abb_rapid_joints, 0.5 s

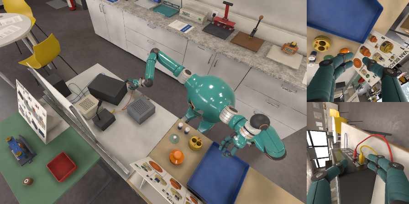R joints 137 103 -110 129 43 -101 -74, 505 -499 935, 43 -76 -49, -35 36 -86, 47, tips 0 -32 146, 12 31 147, -12 31 146. L joints 147 107 -57 109 -70 115 79, 403 378 1159, 47 0 -88, 69 62 37, 20, tips 0 19 146, 12 -18 146, -12 -18 146. Torso joints 328. Base. Camera 864 373 1931, -35 -48 -81, -83 56 3
T_ROB_R: MoveAbsJ [137.3,102.8,-109.8,129.4,42.9,-100.5,-74.2], vmax, fine, tool0;
T_ROB_R: g_MoveTo 46.6;
T_ROB_R: Set_thumb [0.0,-32.4,145.5];
T_ROB_R: Set_index [11.5,31.3,146.5];
T_ROB_R: Set_middle [-11.5,31.3,146.1];
T_ROB_L: MoveAbsJ [147.2,107.1,-56.8,109.1,-70.4,114.6,78.8], vmax, fine, tool0;
T_ROB_L: g_MoveTo 20.3;
T_ROB_L: Set_thumb [0.0,19.4,145.6];
T_ROB_L: Set_index [11.5,-18.1,146.5];
T_ROB_L: Set_middle [-11.5,-18.0,146.1];
Set_torso [327.6];
Set_base [0.0,0.0,0.0];

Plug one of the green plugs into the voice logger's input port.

T_ROB_R: MoveAbsJ [146.9,102.2,-99.3,124.7,68.6,-106.6,-81.7], vmax, fine, tool0;
T_ROB_R: g_MoveTo 46.4;
T_ROB_R: Set_thumb [0.0,-32.3,145.5];
T_ROB_R: Set_index [11.5,31.2,146.6];
T_ROB_R: Set_middle [-11.5,31.2,146.2];
T_ROB_L: g_MoveTo 21.0;
T_ROB_L: Set_thumb [0.0,19.4,144.9];
T_ROB_L: Set_index [11.5,-18.0,146.4];
T_ROB_L: Set_middle [-11.5,-18.4,146.2];
